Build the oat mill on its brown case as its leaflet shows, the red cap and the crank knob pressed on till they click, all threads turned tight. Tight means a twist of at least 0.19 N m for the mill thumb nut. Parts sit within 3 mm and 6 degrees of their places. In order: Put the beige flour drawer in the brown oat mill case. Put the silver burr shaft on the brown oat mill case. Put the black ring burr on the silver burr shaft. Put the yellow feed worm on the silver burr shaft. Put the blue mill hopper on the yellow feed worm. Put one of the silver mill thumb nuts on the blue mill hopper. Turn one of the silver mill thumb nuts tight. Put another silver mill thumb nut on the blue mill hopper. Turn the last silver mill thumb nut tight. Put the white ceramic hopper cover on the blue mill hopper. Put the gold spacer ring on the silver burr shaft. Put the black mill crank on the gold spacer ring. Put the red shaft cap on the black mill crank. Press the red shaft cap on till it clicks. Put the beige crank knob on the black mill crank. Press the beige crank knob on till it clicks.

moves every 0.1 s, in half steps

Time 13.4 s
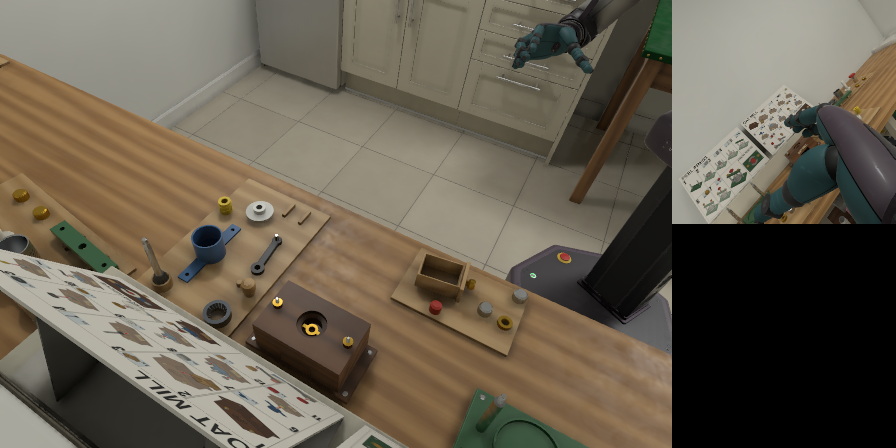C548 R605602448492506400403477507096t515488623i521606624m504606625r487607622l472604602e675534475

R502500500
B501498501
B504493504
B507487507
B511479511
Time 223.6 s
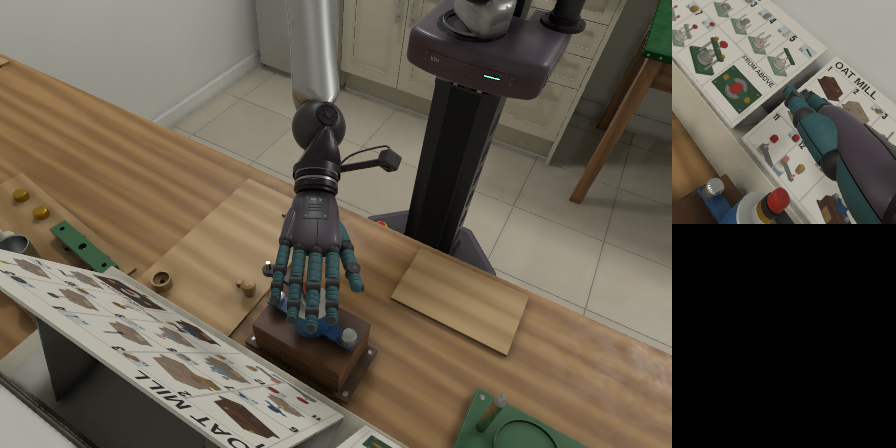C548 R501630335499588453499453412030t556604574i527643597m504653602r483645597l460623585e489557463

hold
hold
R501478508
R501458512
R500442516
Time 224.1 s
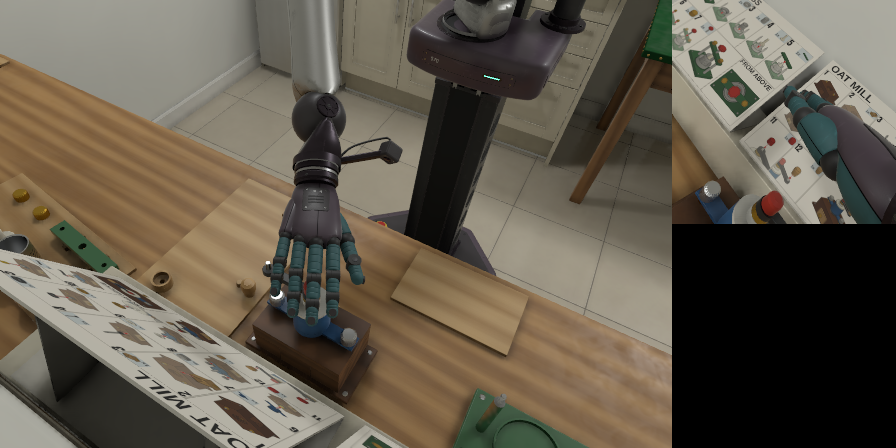C548 R501627336499588453499453412030t556604574i527643597m504653602r483645597l460623585e490555464

R500444516
R501460510
hold
R502492502
hold
hold
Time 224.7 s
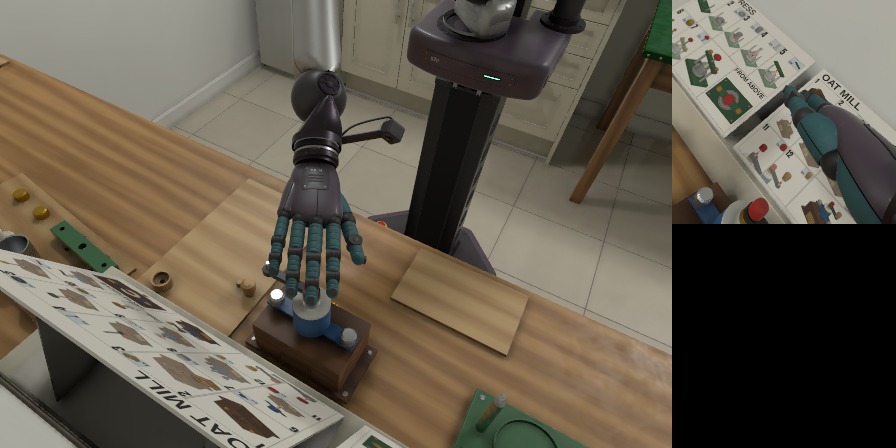C548 R501619338499588453499453412030t556604574i527643597m504653602r483645597l460623585e492547466

Rt503499501i499498502m500499501
Rt519481512i496491510m499478517r500493507l500498502
Rt521453530i492478519m499431522r502450523l501483513
Rt499425544i491469522m501400490r506408504l510440516
Rt456411539i493472516m503420458r507409463l517421486
Rt445429521m502461452r505448451l515440462
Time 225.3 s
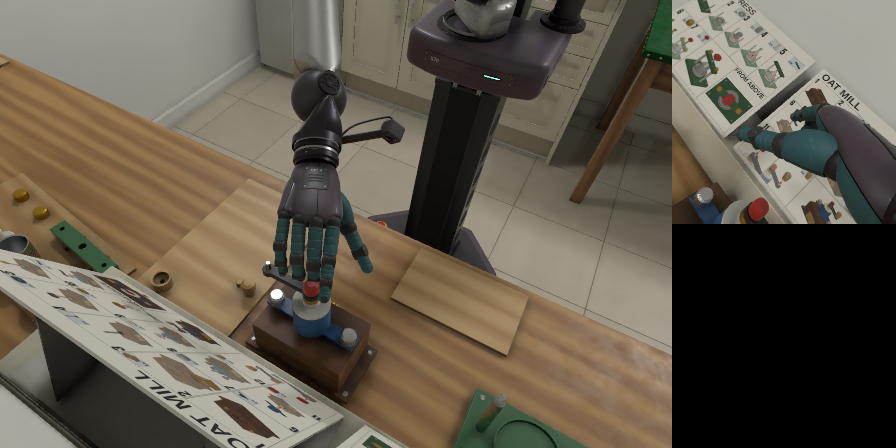C548 R501619338499588453499453412037t562531620i517613621m505552600r488553603l467562600e492547466

Rt459458504l512477463
Rt483481497m500499492r501498491
Rt490493498m500500498r500500494l502500494
Rl500500496
Rr500501496l500500497
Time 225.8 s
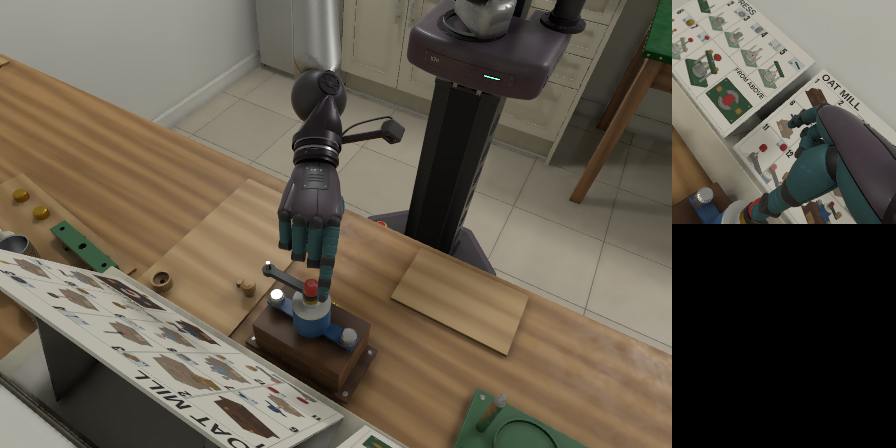C548 R501619338499588453499453412072t518488623i515606623m506544575r490540569l479539561e492547466

R497500508500502498500t498507501i499484502
R484500520503510490500t499511501i499481502
R466504538506520481500t500514501i500483501
R443508562507534469500t500512500i500487500e501480544
R429516581509544459500t500512500i500488500e498486558
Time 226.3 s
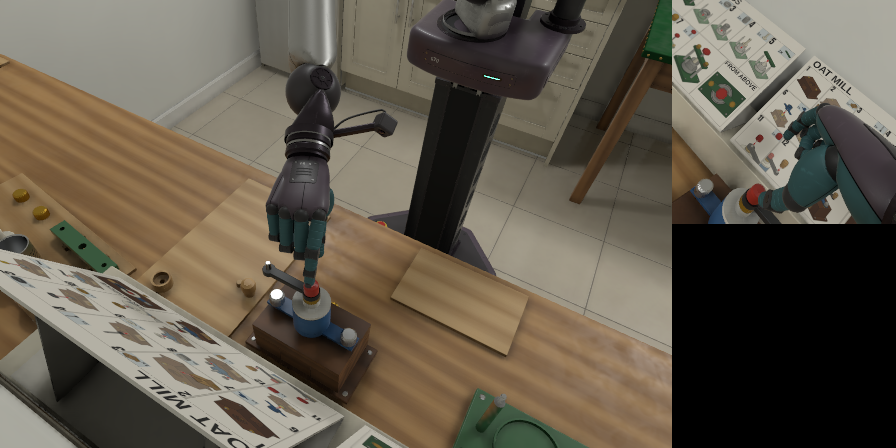C548 R496620343503589455487456411046t515503625i515585625m506544575r490540566l479539560e492545469

R419528592505552452500t500512500i500495500e492500570
R419544592502556450500t500502500e486524573
R426562586496560447500t500504500i501494500m500500499r500500499
R433578579490560449500t500503500i500497500r499500500
R442592570483560450500
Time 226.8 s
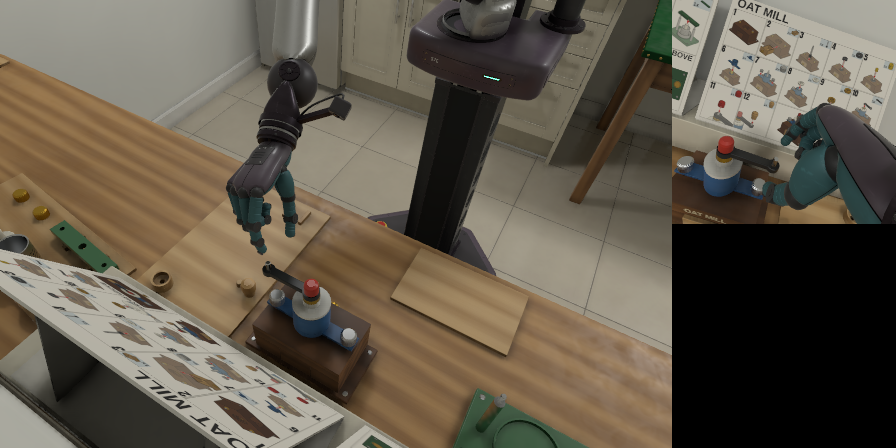C548 R481630360516586451440469426032t515513625i515575625m506544574r490540566l479539559e489552485

R449600565479560451500t500504500m500500501
R453606561477560453500t500504500i500495500m501500500
R455606559477560455500t500501500i500501500
R458606556479558455500t500501500i500501500e534688572
R462598552480554460500e546668557
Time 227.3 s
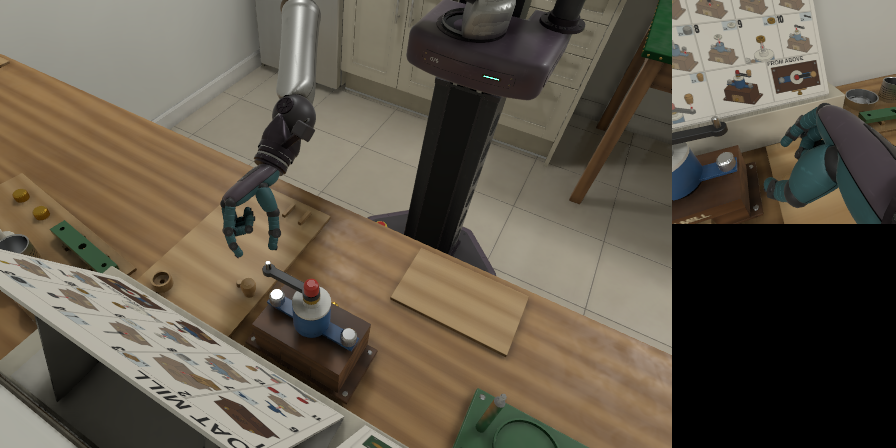C548 R470650372518570431408487462028t515517625i515576625m507544574r490540566l479539560e488590503

R471578541483544468500m499500501
R481556530489532477500
R490530515
hold
hold
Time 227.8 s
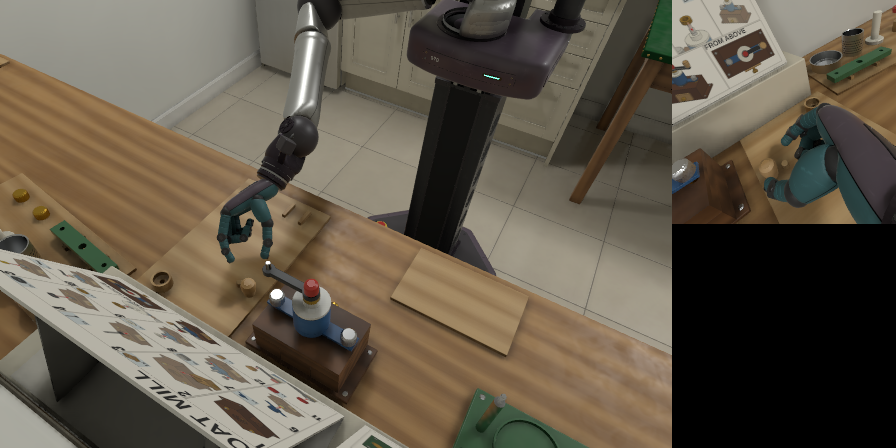C548 R466662378513562422401500484028t515517625i515576625m506544575r490540566l479539560e495608508

hold
hold
hold
hold
R504498500
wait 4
Re494490497
Re489476493
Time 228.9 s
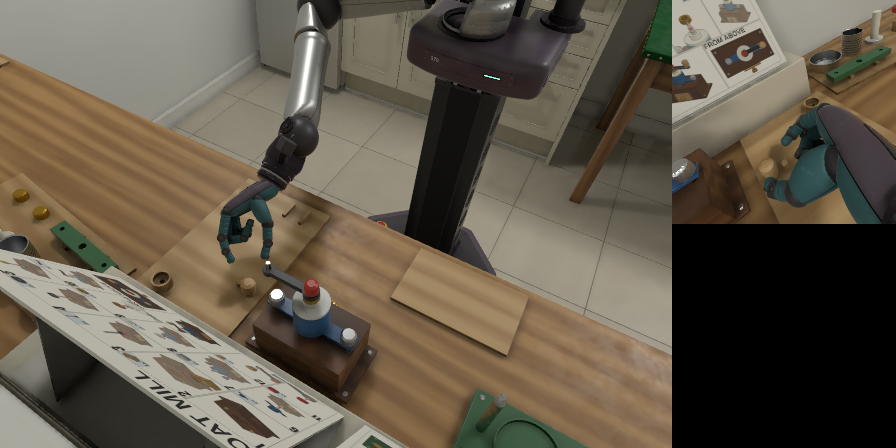C548 R466662378513562423401500484028t515517625i515576625m506544575r490540566l479539560e495607508

R502500498e485472486
R502514486e489488477
R501530472e494512465
R502540464e501532458
R504542462t500505500i500495500e504538460
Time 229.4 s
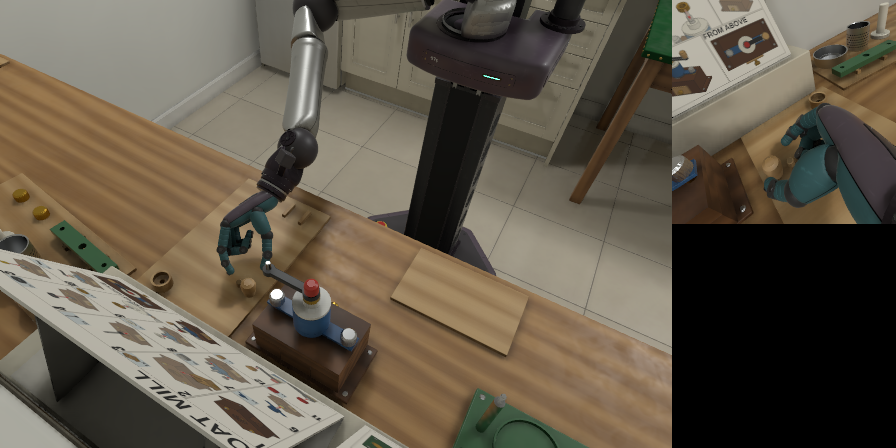C548 R466666373513562423401500483028t515517625i515576625m506544575r490540566l479539560e493606503

R506540466e506536464
R505534474t500505500i500495500e504526468
R504522484t500505500i500495500e500512478
Rt500504500i500495500e499504488
Rt500505500i500495500
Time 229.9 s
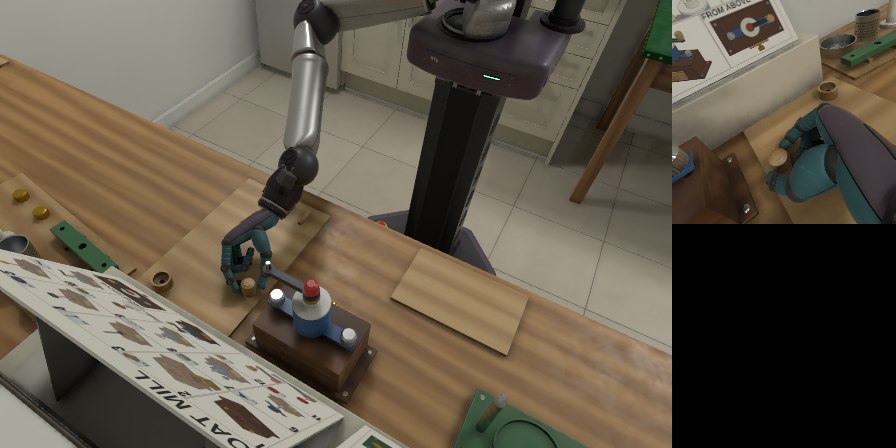C548 R466672369513562423401500483016t515525625i515568625m506544575r490540566l479539560e493611497

R502500500t500505500i500495500
Rt500505500i500495500
Rt500501499i500498499
Rt500508498i501492498m500500498r500500499l500500499
Rt501514496i502487496m500500497r500500497l501500497
Rt501518495i502484495m500500497
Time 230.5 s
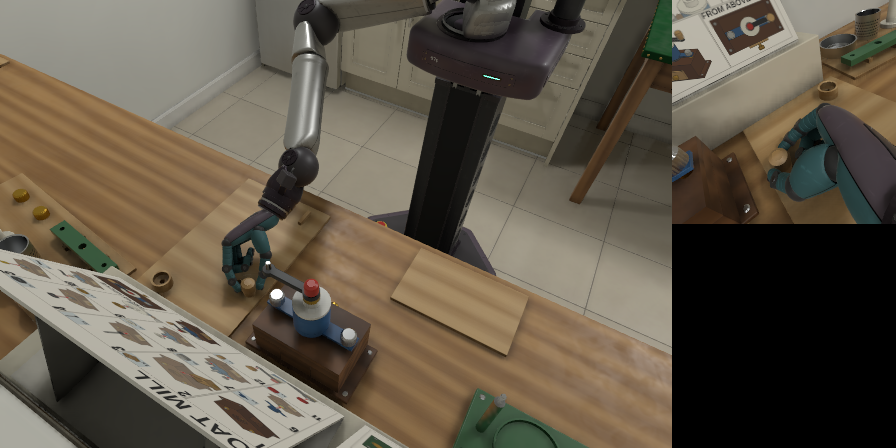C548 R466672369513562423401500484012t515528624i516565625m506544573r490540565l479539558e493611497

Rm500500497r500500497l501501497
R502490500i502484495m500500497r500500497l501501497
R502478500m500500497
R502456500m500500497r500500497l500500498
R504438498
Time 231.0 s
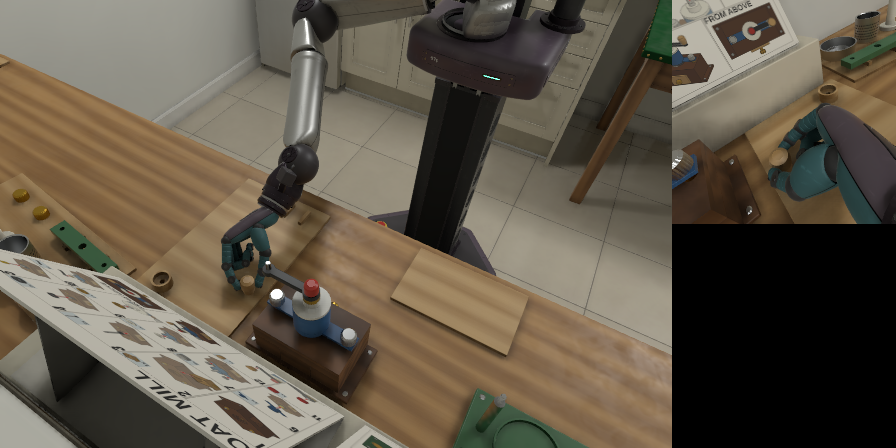C548 R466670369513562423401500484011t515529624i516565625m506544568r490540560l479540554e492609497

R505414492m500500497r500501497l500500498
R510394481
R515378471m500500497r500501498l500501498
R518370466e477398471
R520370464m500501498r500501499l500501499e482394466
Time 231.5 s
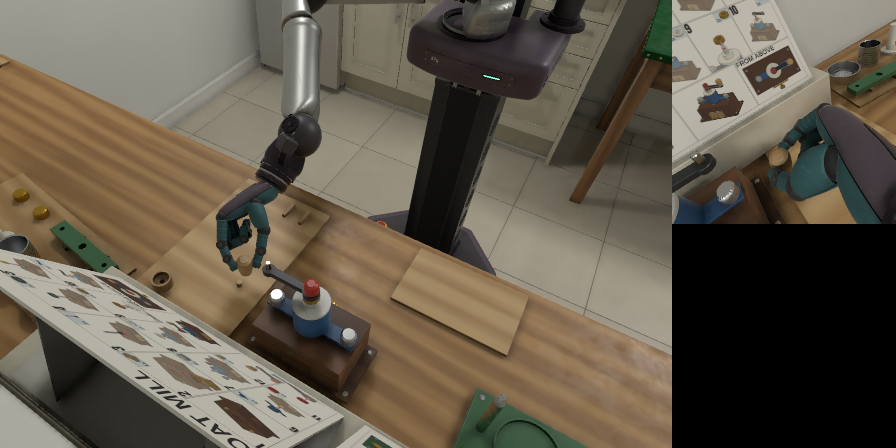C548 R468651366513562423401500484011t515529624i516565625m506544565r490541557l478540552e487591494

R518372464e487396468
R518388468
R513410475t502517495m500500499r500501499l500501500
R510442485
hold
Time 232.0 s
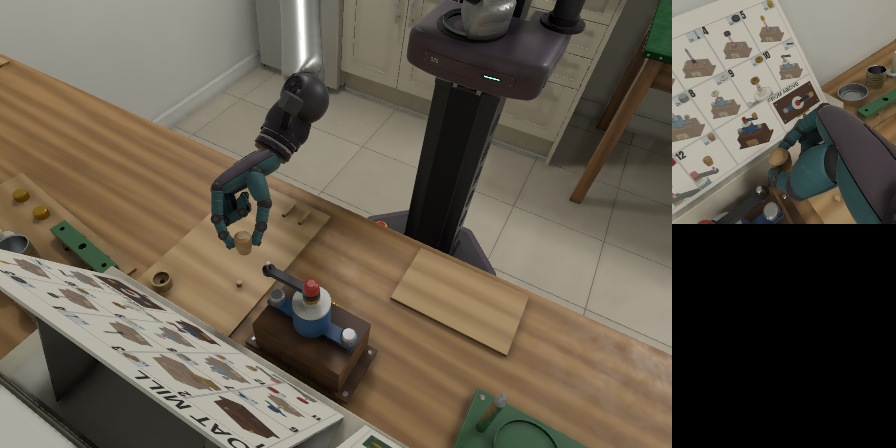C548 R471628359513562423401500484011t515529624i516565625m506545563r490542556l478542551e485573489

R504488498
hold
hold
hold
R515500494
R530500487e498508484
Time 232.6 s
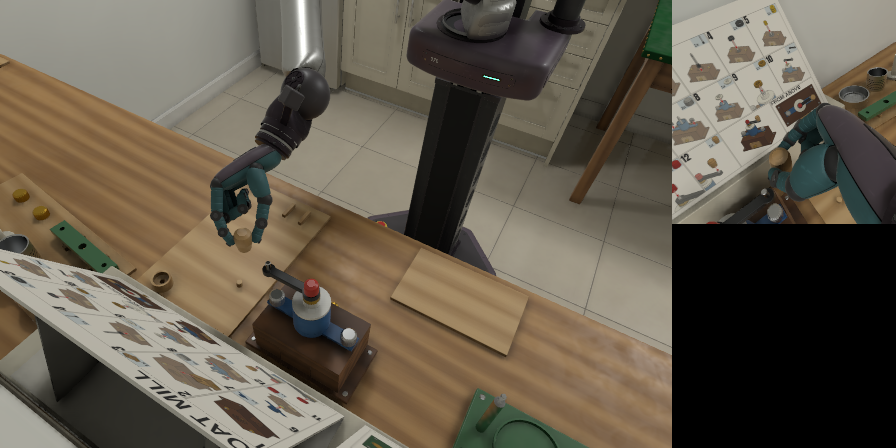C548 R471626358513562423401500484011t515529624i516565625m506545563r490542556l478542551e485572489

R542502481500500498500e499512474
R547502479e497514472
R540508480502500498500e499518474
R532508485e498512480
R519518492
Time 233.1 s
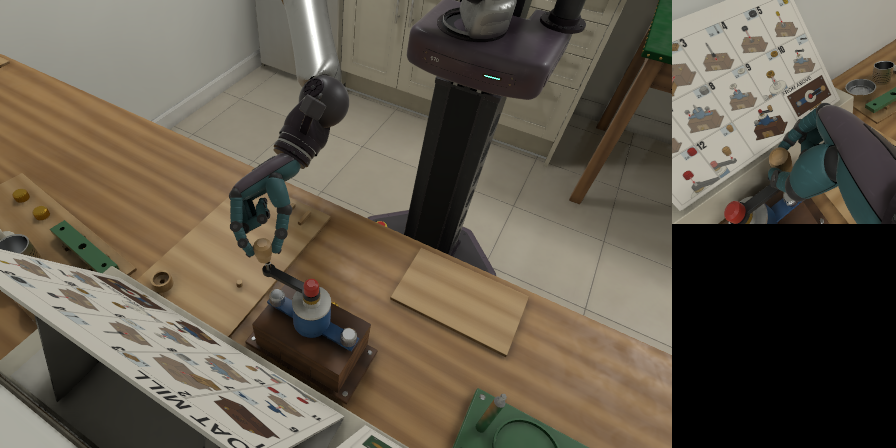C548 R478627354514562423401501484011t515529624i516565625m506545563r490542556l478542551e485574484

R510520497
R506524501
R504524500t502512497i502488497
Rt500504499i500496499
Rt500499500i500501500
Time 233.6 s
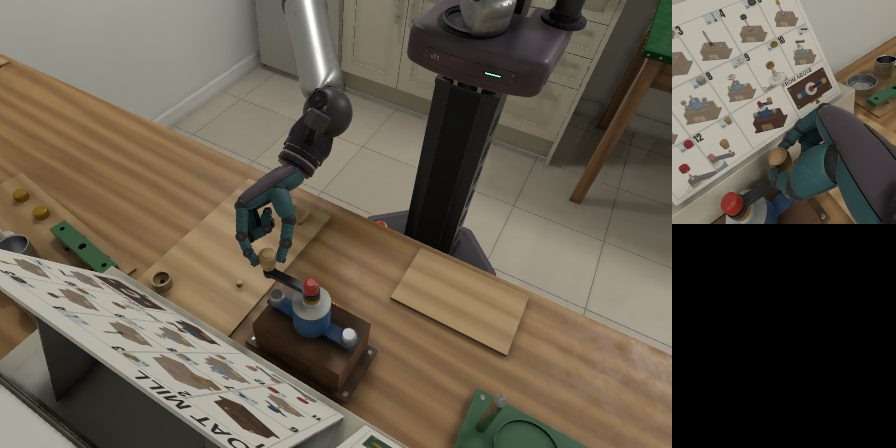C548 R480632354513563423401501484011t515529624i516565625m506545563r490542556l478542551e485577483

R502502500t500497500i500503500
Rt500495500i500504500
Rt500492500i500507500m500499505r500500503l501498502
Rt500494500m500499506r500499504l500499503
Ri500503500m500500506r500498507l501498505
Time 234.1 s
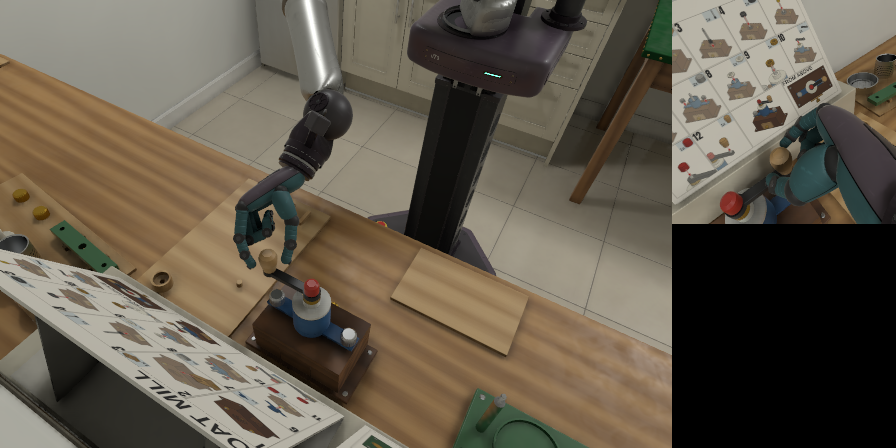C548 R480633353514563423401501484022t515521624i515573625m506544567r490542558l478541553e485578483

Rm500500506r500500504l500499503
Rm500500505r500500504
Rm500500504r500500502l500500502
Rr500500502
Rr500500502
Rm500500501r500499501l500500502
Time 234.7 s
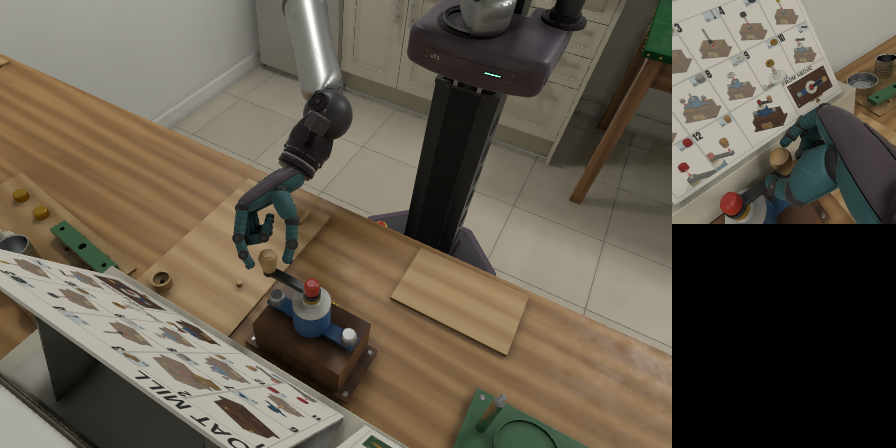C548 R480633353514563423401501484024t515520624i515574625m506544574r490541566l478540559e485578483

Rr500499501
Rl501500501
hold
R501490510
R497476524
R497470530e501458524
R497476524e504432504
R501488512e506416483
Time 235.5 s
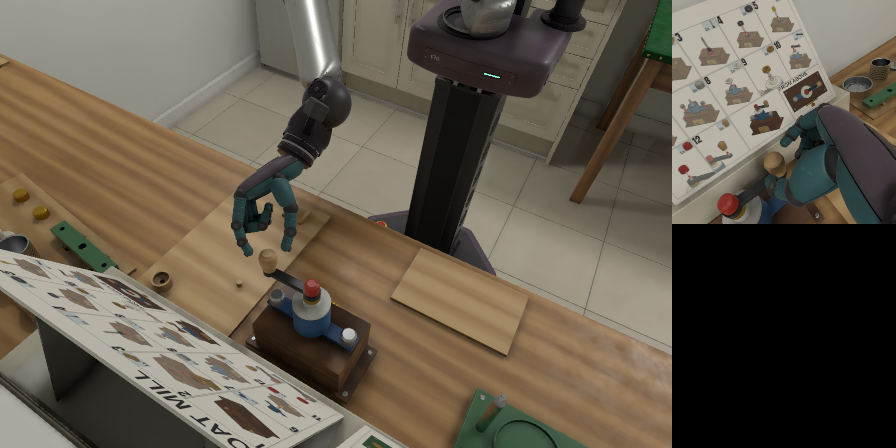C548 R479629357513563423401501484024t515520624i515574625m506544574r490540566l479540559e485572486

Re510404465
Re512410461
Re517414458
Re521418456
R502496504498504498500t500494500i500506500e525420454
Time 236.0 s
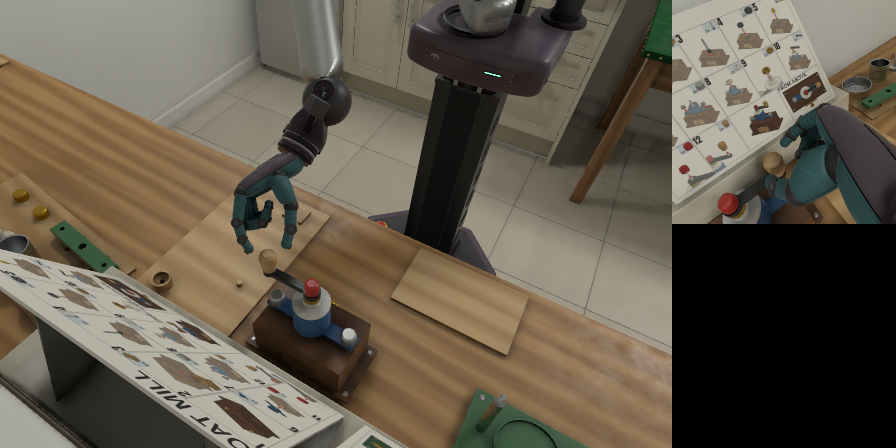C548 R479629357514562423401501484024t515520624i515574625m506544574r490540566l479540559e487554478

R504490519489514487500t500489500i500511500e518446482
R509486531477528471500
R514492538467540456500
R519502532460550447500
R524512521456554443500
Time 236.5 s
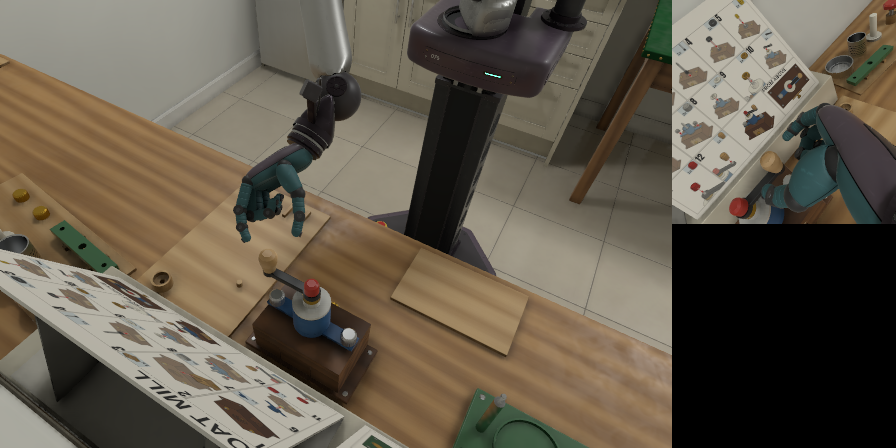C548 R481627362509547412402520501040t515509624i515585625m506544574r490540566l479540559e488554481

R527518513454556441500
R525520509454556441500
R525520507454556443500e493636509
R526520505454556443500
R526522503454556443500
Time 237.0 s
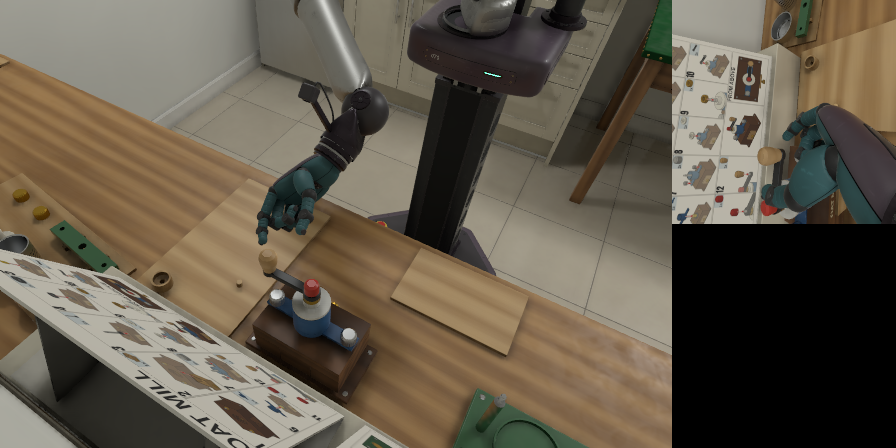C548 R485630363484518403425562523040t515509624i515585625m506544574r490540566l479540559e485579484

R524520499452556440500
R523520496452556440500
R523518494452556440500
R523518494454556443500e522576462
R521516492456554445500e513538455
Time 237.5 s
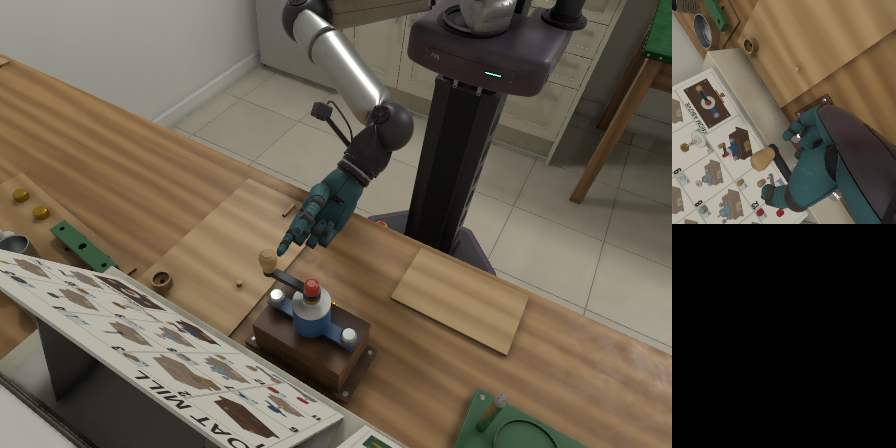C548 R488633363450500413467593519040t515509624i515585625m506544574r490540566l479540559e489603480

R519514492460550447500e505508452
R515510492467542456500e502498460
R513506495473532467500e503502472
R508502497484518480500
hold
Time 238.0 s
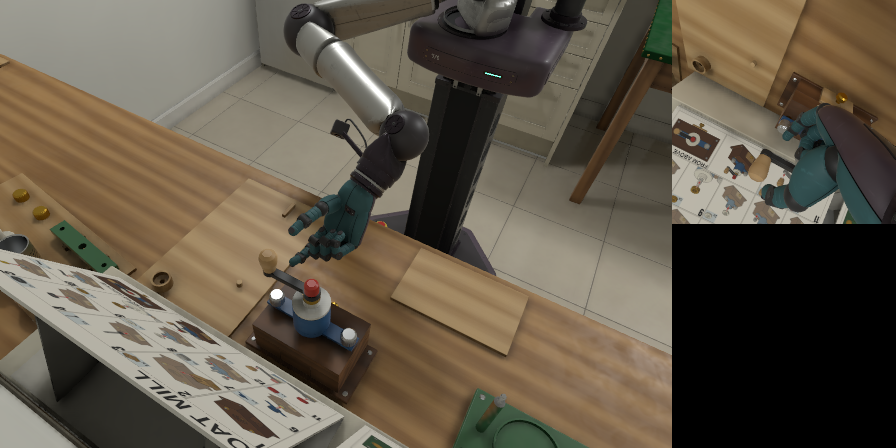C548 R490636362428500431499600501040t515509624i515585625m506544574r490540566l479540559e490605472

hold
hold
R485498488
R471496475
R462496464
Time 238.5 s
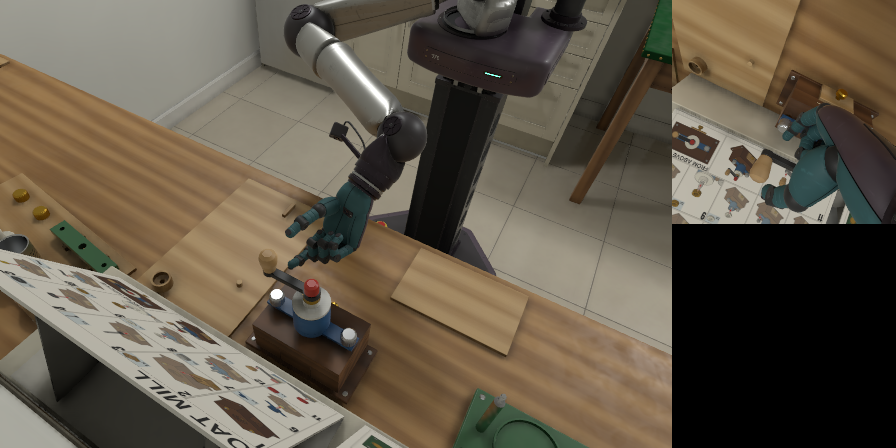C548 R489636361427500432500600500040t515509624i515585625m506544574r490540566l479540559e490604472

R462498464
R467498468
R473498475
R482496484
hold
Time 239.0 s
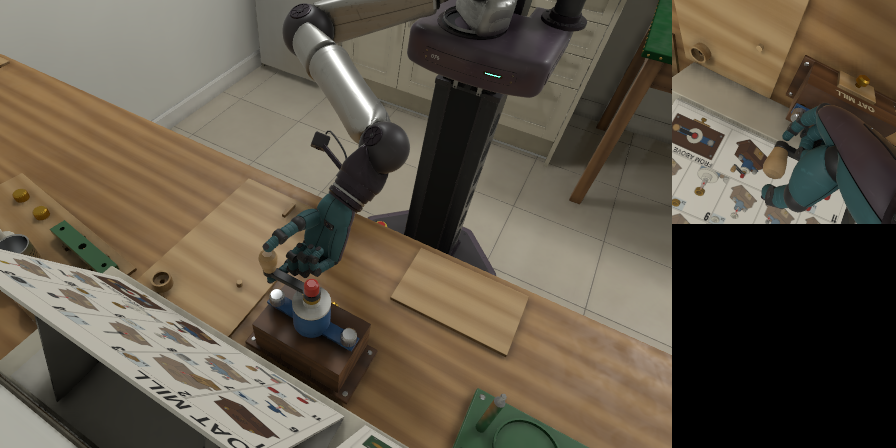C548 R481636353427500431500600500040t515509624i515585625m506544574r490540566l479540559e490603468

hold
Rt500507500i500495500
hold
Ri500495500
Rt500504500i500495500
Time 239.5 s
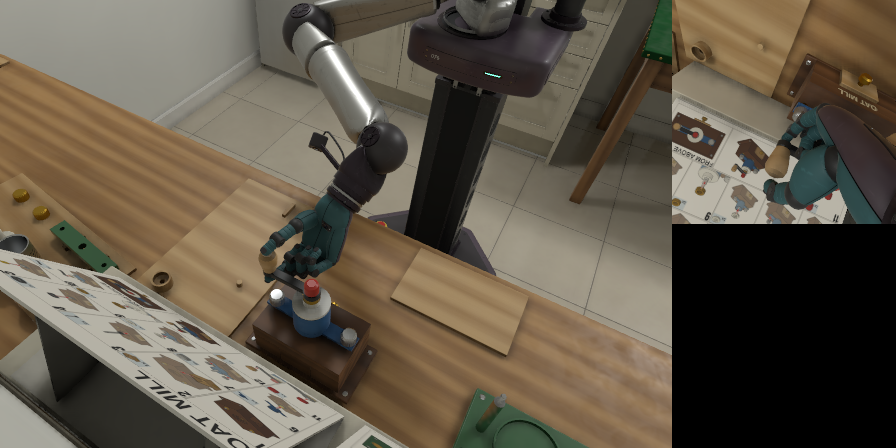C548 R481635353427500431500600500032t515515624i515580625m506544574r490540566l479540559e490602468

Rt500503500i500495500
Rt500503500i499495500
Rt500503500i499495500
Rt500504500i499500500
Ri501495499
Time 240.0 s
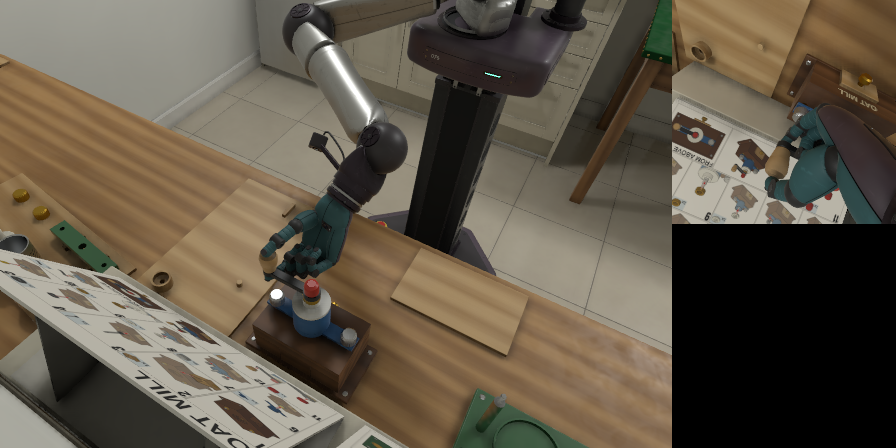C548 R481635353427500431500600500026t515518624i515575626m506544574r490540566l479540559e490602468

Rt501515497i502483496m500500498r500500498l500500499
Rt502528492i504470491m500500497r500500497l500500497
Rt504538487i506462486m500500497
Rm500500497r500500497l501500498
Rt504538486i507462485m500500497r500500497l501501498
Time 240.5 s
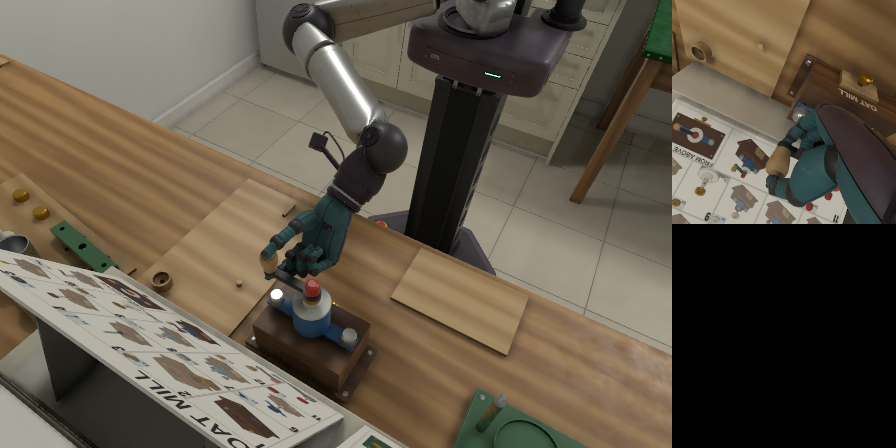C548 R481636353427500431500600500022t514521624i514572625m506544571r490540563l479540556e490602468

Rm500500497l500501498
Rm500500497r500500497l500500498
Rm500500497l500500498
Rm500500497r500501497l500501498
Rm500500497l500501498
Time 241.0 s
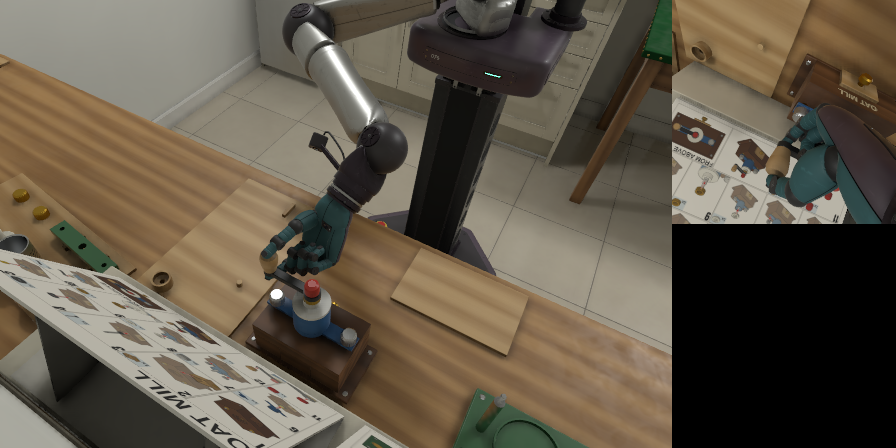C548 R481635353427500431500600500022t515521624i514572625m506544566r491540559l479541553e490602468

Rm500500497l500501498
Rm500501498r499501499
Rr499501499
Rr499501499
Rr500501499
Rr500502499
Rr500501499
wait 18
Rt503538486
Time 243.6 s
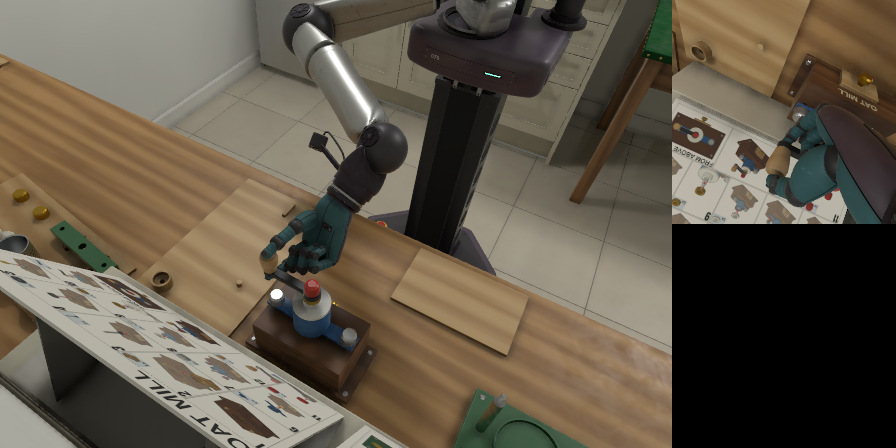C548 R481635353427500431500600500022t515521624i514572625m506545563r490543556l478542551e490602468

hold
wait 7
R502500500
Rt503529491i505470491
R502500498t501510498i502490498
Rt500499500i500501500
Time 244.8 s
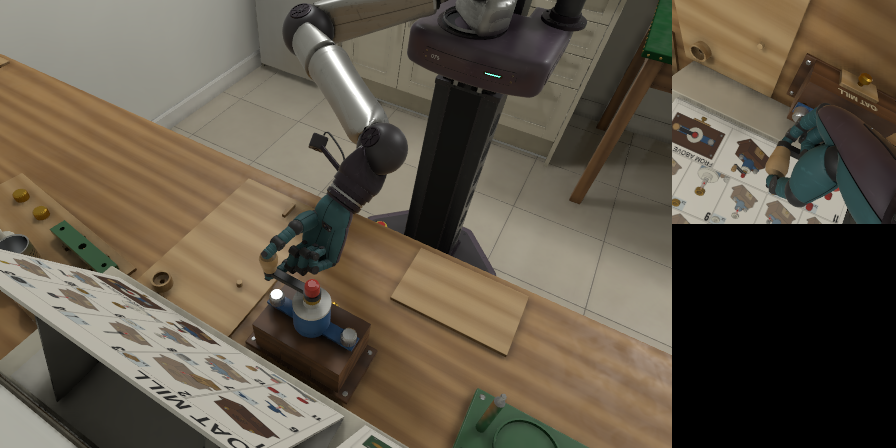C548 R481636353427500431500600500023t515521624i515573625m506545563r490543556l478542551e490602468

Rt499497500i499503500
Rt499496500i499505500
Rt500488500i500512500m500499505r500498504l500498504
R502498502t501490500i501510500m500498507r500499504l500499503
Rt501495500i501504500m500498508r500498507l501498506
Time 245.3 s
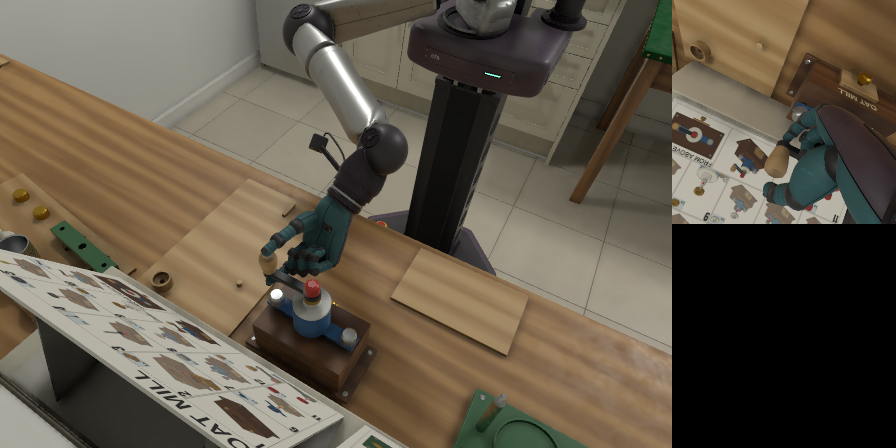C548 R481636353427500431500600500039t514510624i514584625m506544567r490541559l478540554e490603467

R504498504t501498500i501500500m500500506
R511498511m500501504r500500504l500500503
R524498523r500500502l500500502
R534498534t500501500r500500502l500500502
R542498541m500500501
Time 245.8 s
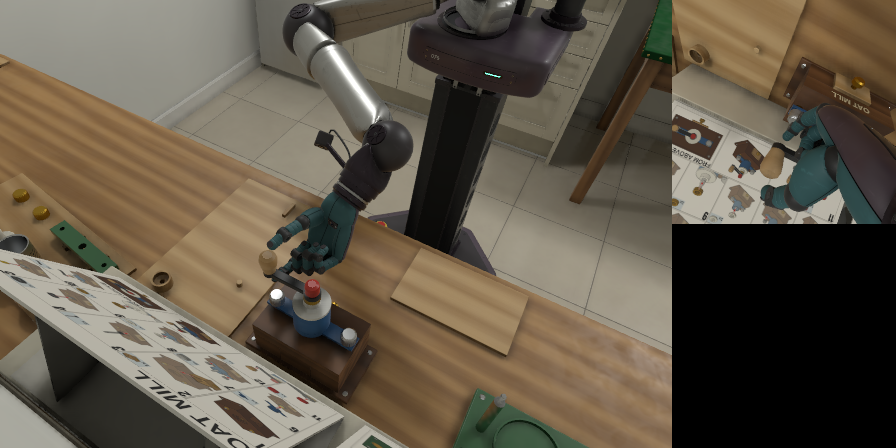C548 R484636355427500431500600500041t515508624i515584625m506544574r490541565l478539559e490603469

R538498538r500500501
R533500532
R520500520
hold
R504498504
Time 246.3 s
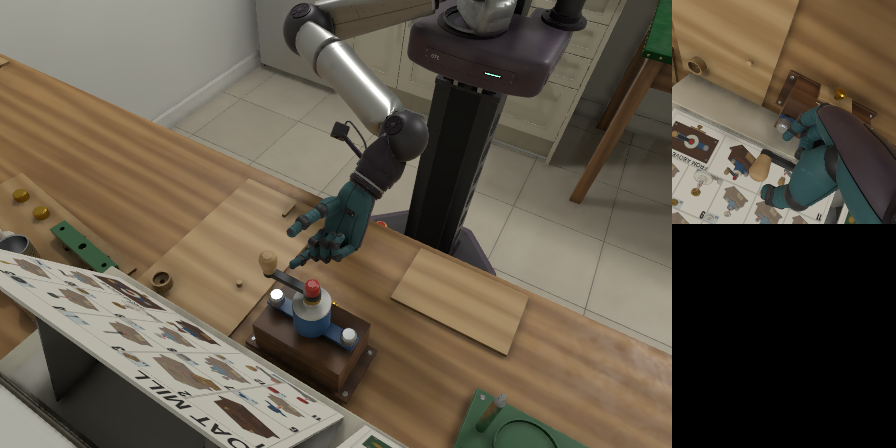C548 R490636361427500431500600500040t515509624i515584625m506544574r490541566l478539559e490604472

hold
hold
R516490516t500495500i500505500e501506506
R534480534e501506512
R560466559e500504520
R578458575
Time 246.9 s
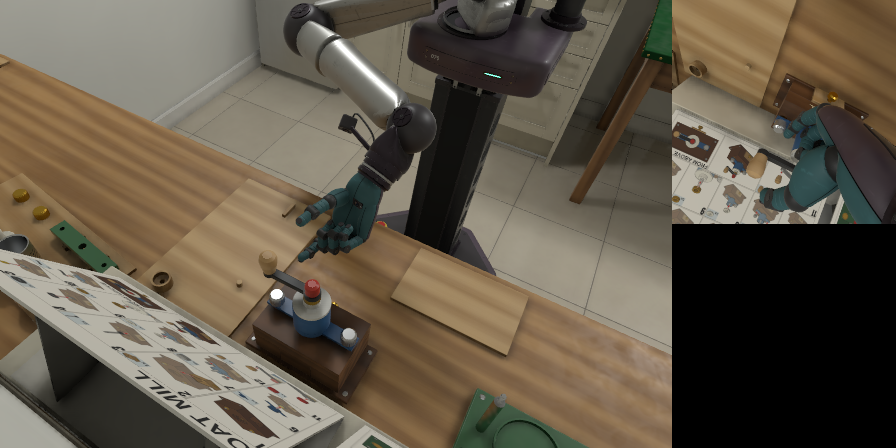C548 R494633365427500431500600500047t515505624i515589625m506544574r490541566l478539559e490605474

R587452584
R587452584
R574460573
R556470555
R532482534
